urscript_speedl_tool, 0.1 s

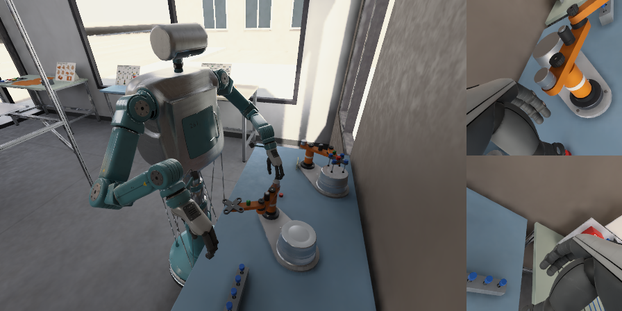R -100 538 408, 0 100 0, 70 0 -72, 59, tips 15 10 124, 21 84 125, 4 84 126. L 186 700 929, -1 100 0, -47 0 88, 42, tips 15 -18 124, 21 -75 125, 4 -76 125. Base. Camera 852, -1 53 85, 100 3 0

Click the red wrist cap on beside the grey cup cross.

speedl(in_tool([0.000, 0.000, 0.000, 0.00, 0.00, 0.00]), a=5) # right
rq_move(98) # right
set_thumb([0.000, 0.000, 0.000]) # right
set_index([0.000, 0.000, 0.000]) # right
set_middle([0.000, 0.000, 0.000]) # right
speedl(in_tool([-0.112, -0.037, 0.189, 0.01, 0.01, -0.09]), a=5) # left
rq_move(144) # left
set_thumb([0.000, 0.000, 0.000]) # left
set_index([0.000, 0.000, 0.000]) # left
set_middle([0.000, 0.000, 0.000]) # left
set_base([0.000, 0.000, 0.00])
